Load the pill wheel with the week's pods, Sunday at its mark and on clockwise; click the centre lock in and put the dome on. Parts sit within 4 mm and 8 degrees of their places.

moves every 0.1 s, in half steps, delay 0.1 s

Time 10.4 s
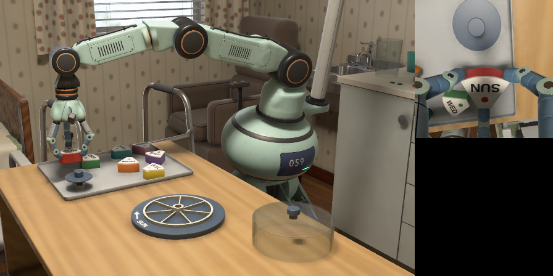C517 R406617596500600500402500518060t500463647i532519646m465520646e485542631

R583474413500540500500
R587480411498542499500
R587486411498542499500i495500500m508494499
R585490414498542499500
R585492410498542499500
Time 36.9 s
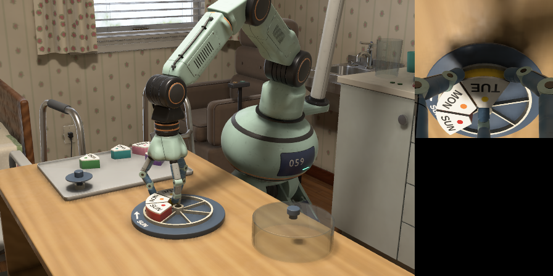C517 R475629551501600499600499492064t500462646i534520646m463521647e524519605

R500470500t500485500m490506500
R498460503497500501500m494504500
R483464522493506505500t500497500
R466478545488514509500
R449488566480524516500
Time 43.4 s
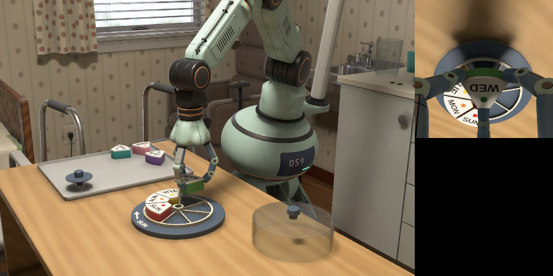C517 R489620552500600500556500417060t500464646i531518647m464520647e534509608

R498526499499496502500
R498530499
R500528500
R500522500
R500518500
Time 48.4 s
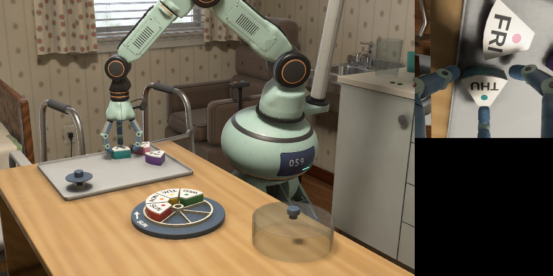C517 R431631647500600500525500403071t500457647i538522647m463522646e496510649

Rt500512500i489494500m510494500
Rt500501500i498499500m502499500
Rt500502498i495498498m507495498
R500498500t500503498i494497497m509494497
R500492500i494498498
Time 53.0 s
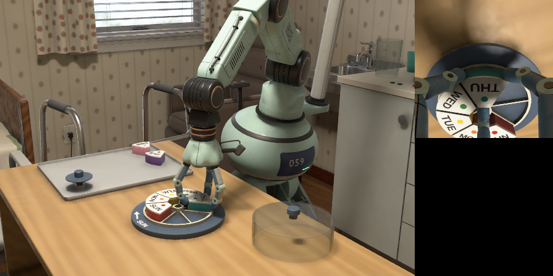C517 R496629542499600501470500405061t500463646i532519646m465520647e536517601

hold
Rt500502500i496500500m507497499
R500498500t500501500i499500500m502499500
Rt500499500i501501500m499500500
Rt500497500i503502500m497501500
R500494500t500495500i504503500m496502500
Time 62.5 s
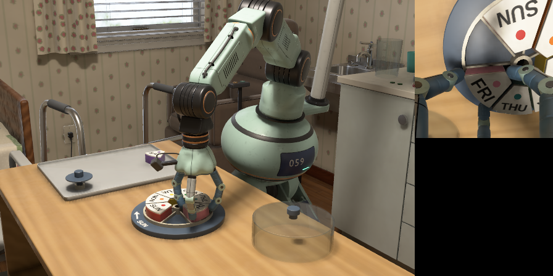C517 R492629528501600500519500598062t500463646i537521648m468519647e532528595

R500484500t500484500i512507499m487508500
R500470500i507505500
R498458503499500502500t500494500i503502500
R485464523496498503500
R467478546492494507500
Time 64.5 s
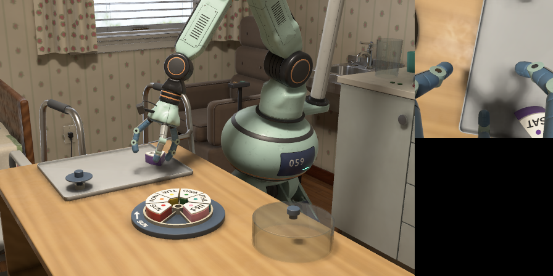C517 R461622603473594480474513596092t500446647i547527647m454527647e528494633

R492514601524486477500
R492514587523484476500
R494514568518486476500
R494514547513490480500
R495512529508492486500
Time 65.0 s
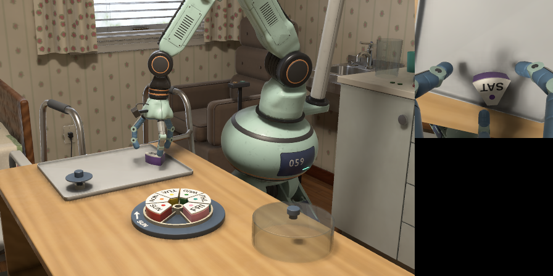C517 R460625629496600497461501592092t500446647i547527647m454527647e517496640

R499508513
hold
hold
hold
R499518497t500506500i495497500m505497500
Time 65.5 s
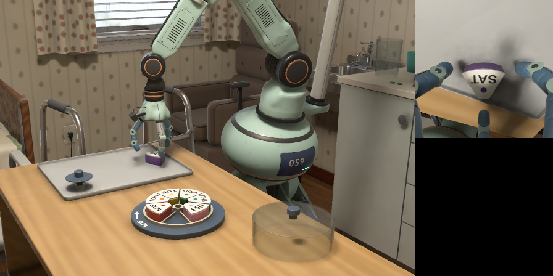C517 R459627632500600500459500591092t500446647i547527647m454527647e515497640

R498534495t500512500i490494500m510494500
R497524496500498500500t500512500i490494500m510494500
R500508500t500512500i490494500m510494500
Rt500512500i489494500m510494500
Rt500512500i489494500m510494500
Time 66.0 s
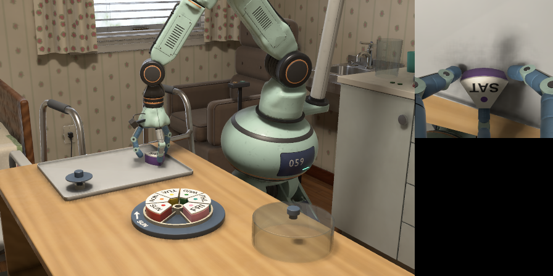C517 R459632631500600500458500591065t500461647i536520647m465521647e512500639

Rt500501499i498499499m502498499
R500498500t500503498i495498498m507495497
R500492500t500504498i494498498m510493497
R500482500m509494498
R500466500m508495498
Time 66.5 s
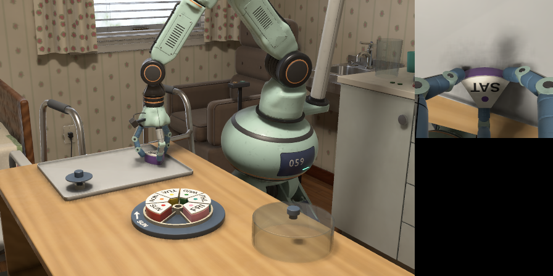C517 R459631631500600500458500591060t500463646i533518647m465520647e513499639

R500456496
R505458475500498500500i494499498
R509466450500494500500
R515474424501490498500
R519480405501488498500
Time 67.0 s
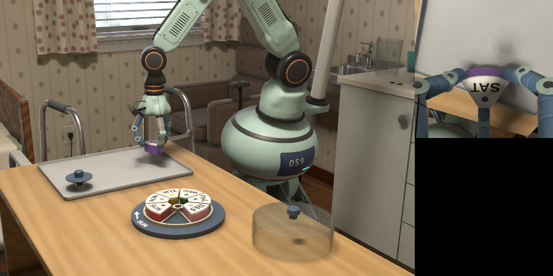C517 R461620624500600500455500589060t500464646i532518646m465520647e521495637

R519486396500486500500
R520490394500484500500i494500499
R522492395498482499500
R521494393497482501500
R520494394497484501500
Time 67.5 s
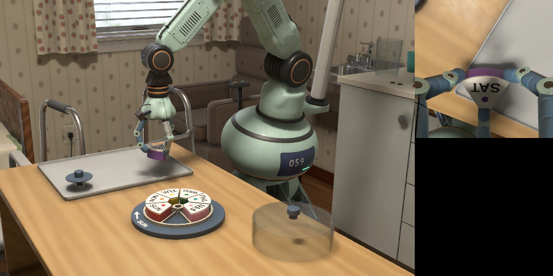C517 R467617595500600501442500582060t500464646i532519646m465520647e526499626

R521496393498484499500
R521498393498482499500
R520498394500482500500
R520498394500484500500
R521500393498484499500
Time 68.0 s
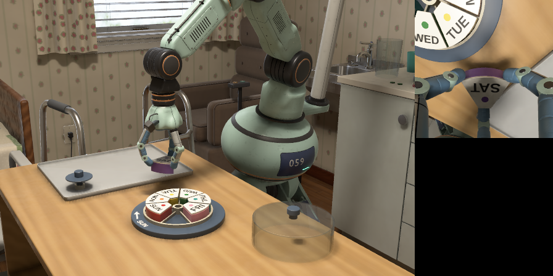C517 R472616569500600501431499572060t500464646i532519646m465520647e527505616

R520502394498482499500
R520504394497482501500
R520506394497484501500
R519508401498484499500
R516510415498484499500
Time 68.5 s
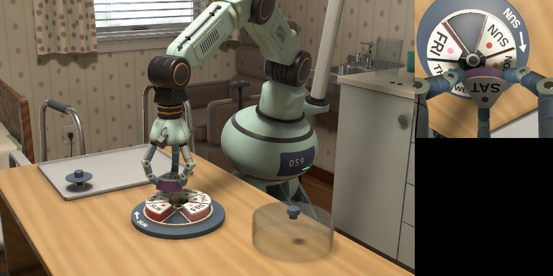C517 R478617540500600501420499560060t500464646i532519646m465520647e527520603

R512510433497486501500i495500500m508494498
R509512455497490501500
R506512473500492500500
R502508488
hold
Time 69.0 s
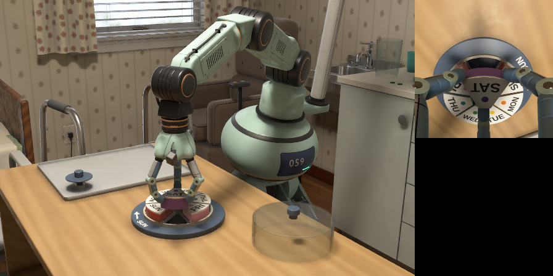C517 R481620524500600501414500551060t500464646i532519647m464520647e526535595

R500500500497500501500
hold
hold
R501512498500498500500
R503524499
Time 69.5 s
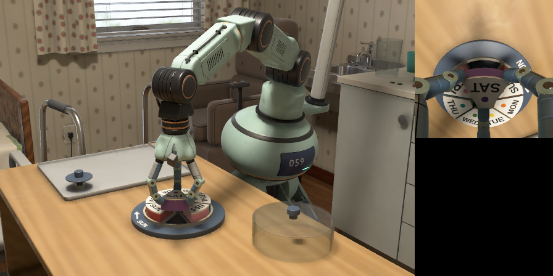C517 R481620523500600500413500550060t500464646i532519647m464520647e526535595

R503532499500498500500
R502530501
R500524500
R500518500
R500514500m509495498
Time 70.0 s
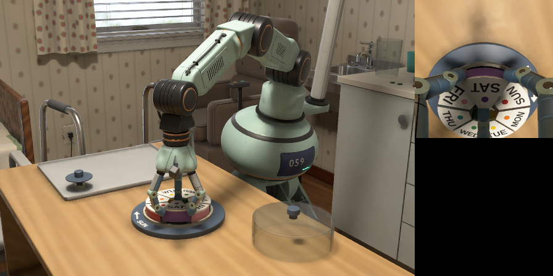C517 R482627523500600500413500549060t500464646i532519647m464520647e526538594

R500512500
hold
hold
hold
Rt500503499i496500499m507496499
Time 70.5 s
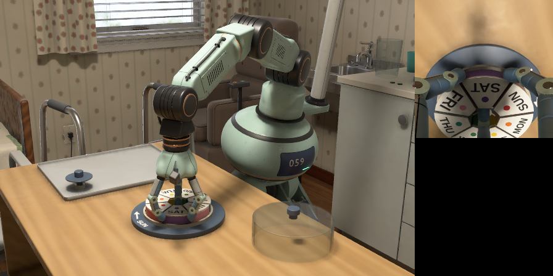C517 R482629523500600500413500549060t500464646i532519647m465520647e525539593

R500498500t500501500i499500500m502499500
Rt500499500i501501500m499501500
R500498500t500497500i503502500m497501500
R500494500t500495500i505503500m496502500
R500484500t500490500i508504500m493504500
R500470500t500492500i506503500m496502500
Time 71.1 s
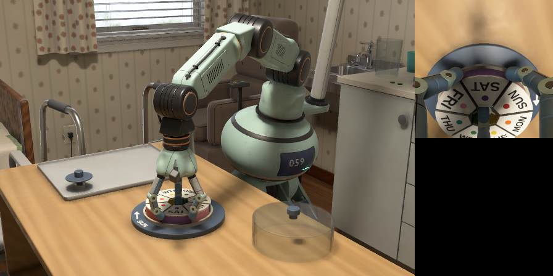C517 R482628523500600500413500549071t500458646i537522647m460523647e526538594

R500458500m499500500
R500460500
R500470500
R500484500
hold
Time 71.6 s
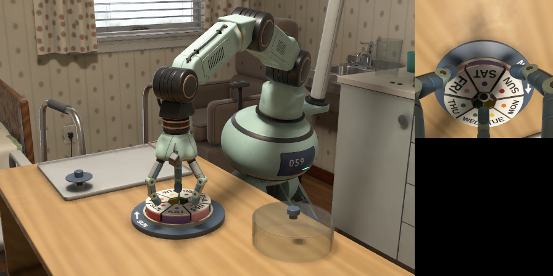C517 R482619523500600500413500549078t500453646i540523647m459523647e526534595

hold
hold
R491494509494502503500t500512500i490494500m511494500
R479488521483506509500
R465488533472510517500t500512500i490494500m511494500
R453490547463512521500t500508500i493496500m508496500
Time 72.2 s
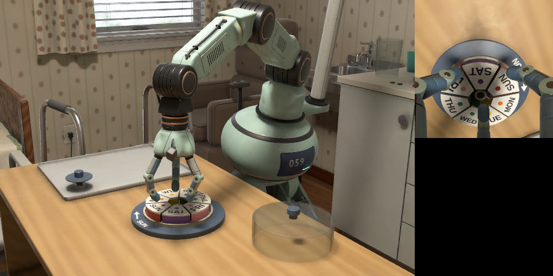C517 R478618526495599491414500551059t500463647i533519647m467519647e528523600

R440492558460512526500t500504499i495497498m506497498
R430494568461516529500t500504500i496498500m505498500
R423498572467518525500t500501500i498499500m503499500
R421500572477516521500t500504499i495497499m505497499
R421500571489516512500t500501500i499499500m502499500
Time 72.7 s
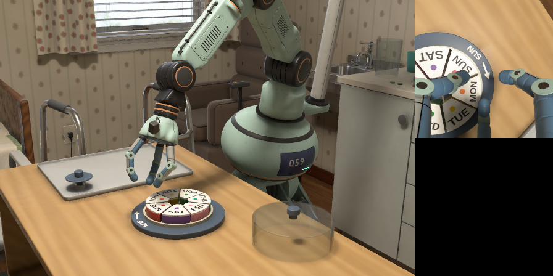C517 R459616542470587461422501563044t500470646i526515646m475515647e528507614

R422500569497518505500t500504499i495497498m505497498
R421504568501518503500t500500501i499500500m501499500
R422504566503516499500t500503499i495497498m505497498
R423504564508516491500t500500501i500500501m500500501
R421504563517516482500t500499500i502501501m497502501
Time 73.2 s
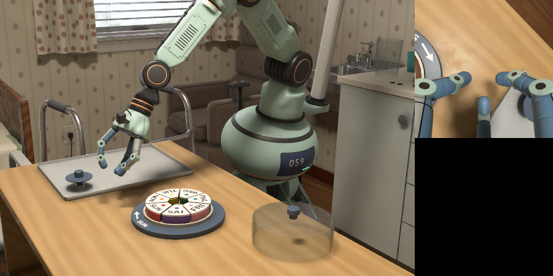C517 R440616558462585464432500573036t500473646i522513645m479512645e520508618

R418508564525516472500t500498501i503502502
R416510563528516466500i502501501
R428512556529516461500
R443512544526514462500
R464514528519510470500
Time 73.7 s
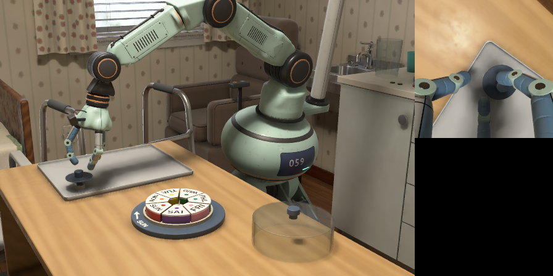C517 R417619577487599491445500583040t500472647i524514647m476514646e495531622

R480514516513508480500
R493508505506504490500
hold
R501500498
R501500498500500500500
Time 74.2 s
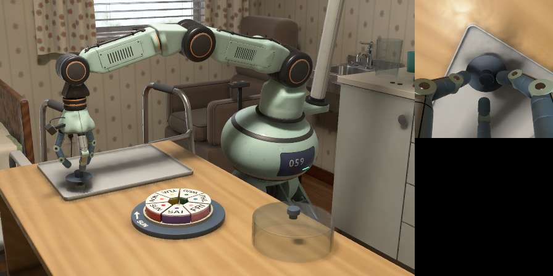C517 R414621581500600500449500586040t500472647i524514647m476514646e488545623

hold
hold
R497516501t500505500i496498500m504497500
R495532502
R496530500t500505500i496497500
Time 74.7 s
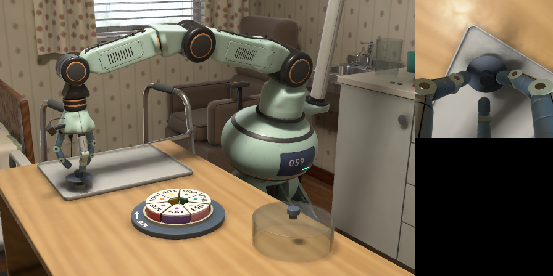C517 R413622581500600500449500586038t500473647i524514647m477514646e488546623

R498516499t500505500i496497500m504498500
R500506500t500505500i496497500m504498500
Rt500505500i495498500m504498500
Rt500505500i495498500m504498500
Rt500505500i499500500m500500501
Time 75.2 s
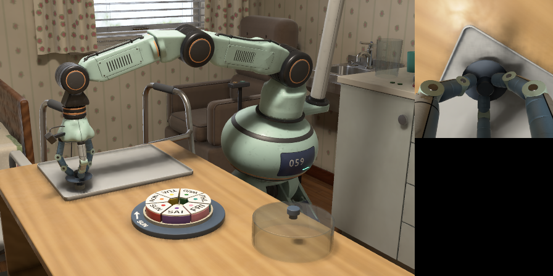C517 R413627581500600500449500586023t500482647i517510647m483510647e487548622

Rt500505500m499500500
Rt500505498i491495496m509495496
Rt500510495i483490491m517490491
R500498500t500514491i478487486m523487486
R500492500i479488487
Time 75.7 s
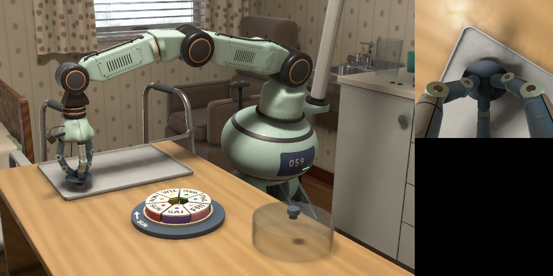C517 R413627581500600500449500586018t500485647i515509647m483509647e487548622

R500484500m522489487
R500474500i480490488
R500466500
R500456500
R504450497
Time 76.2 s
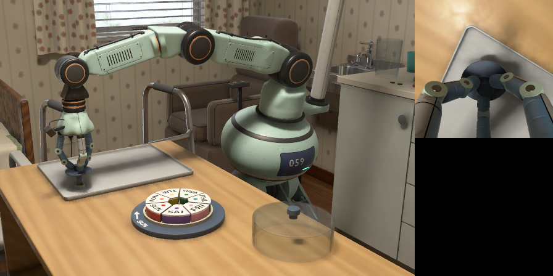C517 R413620581500600500449500586018t500485646i515508646m483509646e488545623

R521460487500496500500
R545472473500492500500
R568482456500490500500
R586488445501486498500
R597492437501482498500
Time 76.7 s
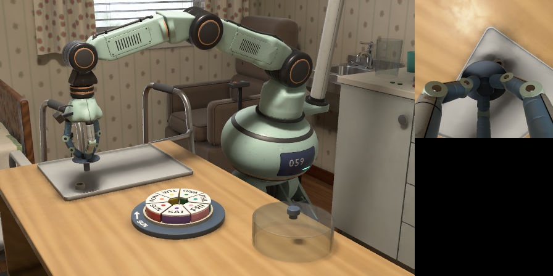C517 R424612573500600500443500582018t500485646i515508646m483509646e498531618

R603492434500482500500
R607494432500482500500
R607498432500480500500
R607500432500480500500t500513493i479491488m522490487
R606502433501482498500
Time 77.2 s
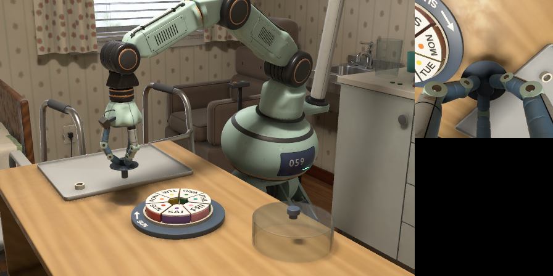C517 R450611557500600500431500572018t500485645i515508646m483509646e513521611

R600504437499480497500
R590508442498480499500
R572510453500484500500
R558510462501486498500
R540512474499488497500
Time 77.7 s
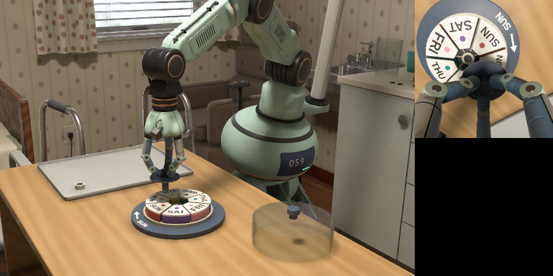C517 R476612541499600500419499559018t500485645i515509646m483509646e527518605

R524514486498490499500
R510508494
hold
Rm523491487
hold
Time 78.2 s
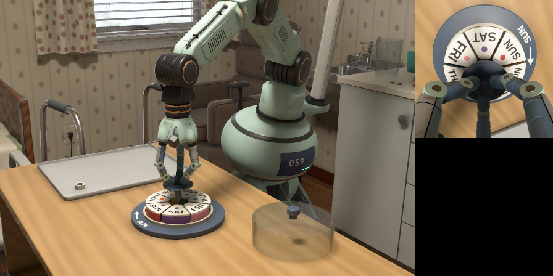C517 R482615537500600500415500553018t500486645i515509646m484509646e529519603

R500502500
R502512501501500503500
R502524501504500505500
R500524500
R500518500
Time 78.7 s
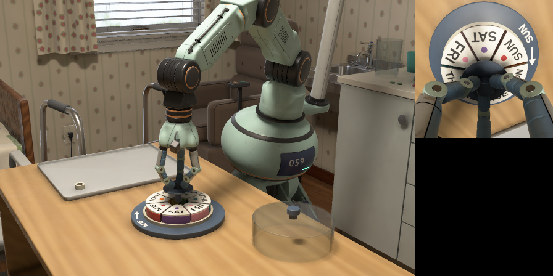C517 R482619538498600502415497553018t500486645i515509646m484509646e529520601

R500514500
R500512500
R500512500
R500512500
R500508500t500512494i479492488
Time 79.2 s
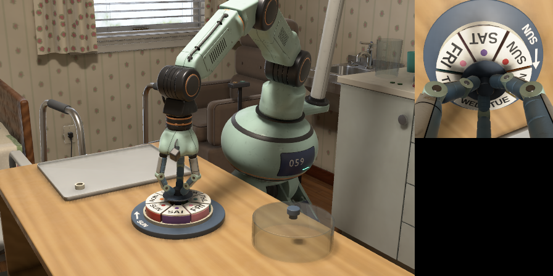C517 R482622538498600502415497553018t500486645i515509646m484509646e529522601

hold
hold
hold
R500510500
R500520500
R500522500
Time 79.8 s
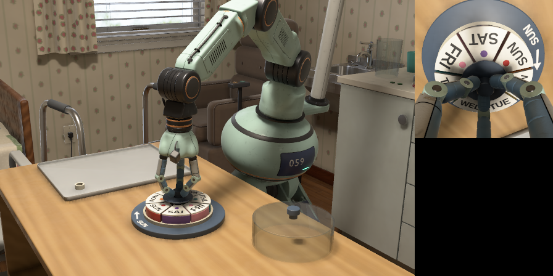C517 R482623538498600502415497553018t500486645i515509646m484509646e529522600

R502520501
R500526500
R500530500t500513493i480488488m520488488
hold
hold
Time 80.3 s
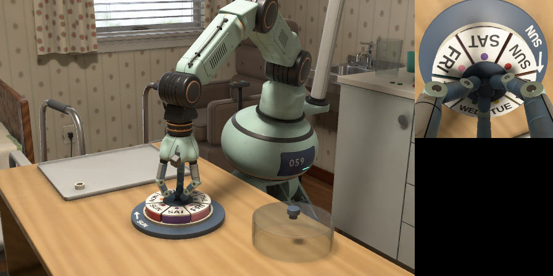C517 R482625537497600501415497553017t500486645i515509645m484509645e529524600

hold
R501516503
R501506503
R502500501
R502498501
R502498501
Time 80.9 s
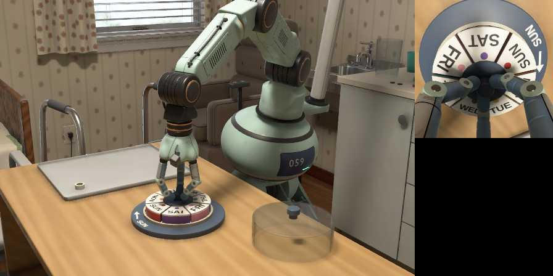C517 R482625538498600502415497553018t500485645i516508646m483509646e529523600

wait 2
Rt500507497i489494495m511494495
R502500501t500501500i499500500m501500500
Rt500498500i502501500m498501500
Rt500496500i503502500m497502500
R500496500t500488500i509505500m491505500
R500486500t500485501i512507500m489506500
R500470500i509506500m493504500
R503458499497498501500i504503500
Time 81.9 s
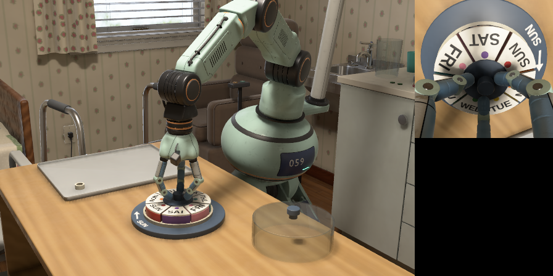C517 R482622538498600502415497553042t500472646i526514646m474515646e529521601

R523460492487486507500
R549470482476470514500
R575480473462452522500
R586486470456440530500
R585490472463436534500
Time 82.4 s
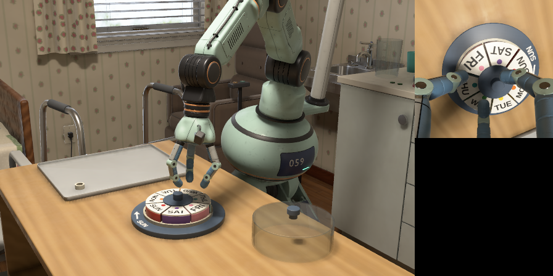C517 R494614532489597477404495528048t500468646i528516646m473515646e543505609

R580492471472436534500
R579494469484434532500
R586496465498430533500
R590498461507426532500
R590498461510424531500
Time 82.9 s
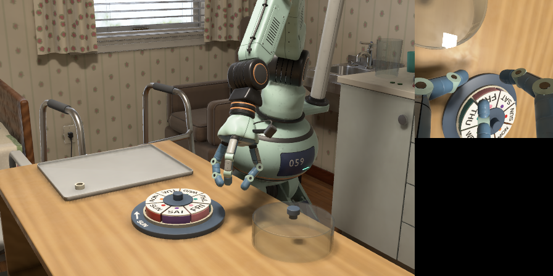C517 R517612523484586452411467468048t500468646i528516646m473515646e555500612

R590500461514424528500
R591502459520424525500
R581504463524430523500
R569508467523434520500
R549512477518446517500
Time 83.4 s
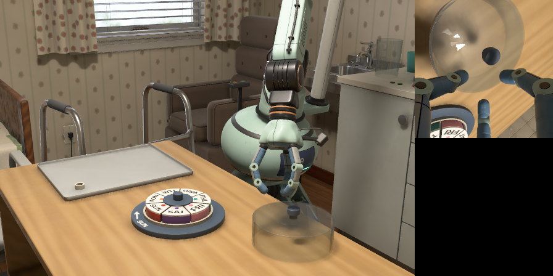C517 R541613513494592460464461415048t500468646i528516646m473515646e562505606

R531512485511460513500
R517510494505476507500
hold
R500502500500498500500
hold
